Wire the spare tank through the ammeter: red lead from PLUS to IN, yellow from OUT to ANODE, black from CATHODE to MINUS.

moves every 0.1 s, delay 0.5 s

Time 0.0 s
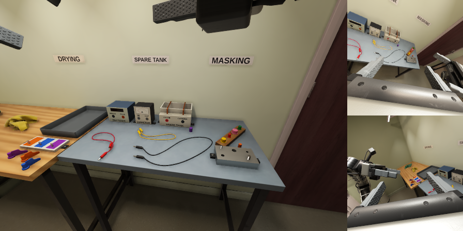C526 R487487294412507546547514587110e588530283 L458493299549550572587467464110e378510238 E512526

hold
R500498500 L500498500
R500492500e500492500 L500492500e500491500
R500483500e500483500 L500483500e500483500
R500477500e500477500 L500477500e501478500
R500475500e499476500 L500475500e502476498
R500477500e499478500 L500477500e501478499
R500480500e500480500 L500480500e500480500
R500481500e500481500 L500481500e500481500
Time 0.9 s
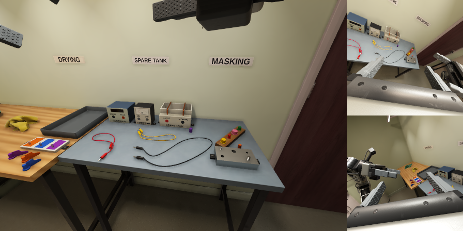C526 R487486294412507546547514587110e588531283 L458493299549550572587467464110e378510238 E512526

R500482500e500482500 L500482500e500481500
R500481500e500481500 L500481500e499481500
R500484500e501483500 L500484500e498483502
R500491500e502489500 L500491500e498490503
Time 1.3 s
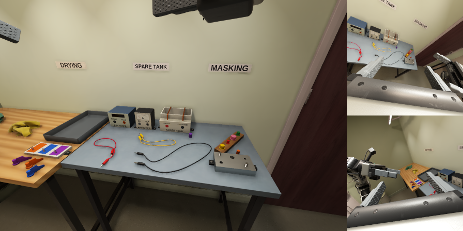C526 R487485294412507546547514587110e588529283 L458491299549550572587467464110e379509238 E512526

hold
hold
hold
hold
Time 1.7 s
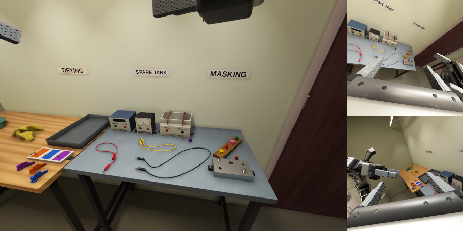C526 R487485294412507546547514587110e588530283 L458491299549550572587467464110e379509238 E512526

hold
B500500502
B501500509
B501500518
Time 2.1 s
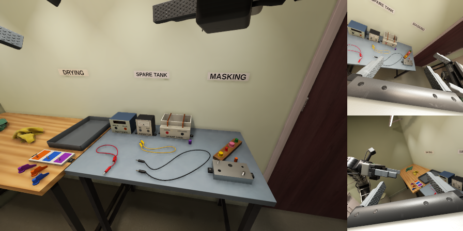C526 R487487294412507546547514587110e588529283 L458493299549550572587467464110e378510238 E512526

B502500526
B502500534
R499500500 L499500500 B503500542
B503500550
B504500557
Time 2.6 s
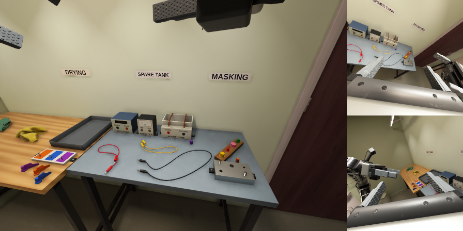C526 R487487294412507546547514587110e589529282 L458493299549550572587467464110e378509239 E512526

B504500563
B505501568
B505501572
R499500500 L499500500 B505500576
